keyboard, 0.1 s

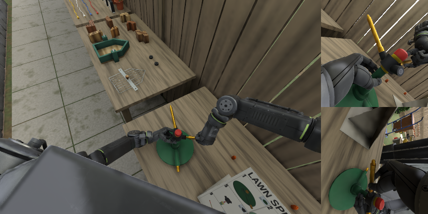R 160 585 233, -42 86 27, -10 25 -96, 1, tips 13 31 104, 13 50 105, 6 38 53, -9 36 47, -18 35 43. L 73 671 259, 86 4 -51, -51 1 -86, 16, tips 13 -25 104, 20 -53 105, 5 -54 105, -9 -36 47, -18 -35 43. Base. Camera 770, 0 83 56, 100 0 0

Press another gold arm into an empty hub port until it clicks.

R> a2 f1 x1 L> x15
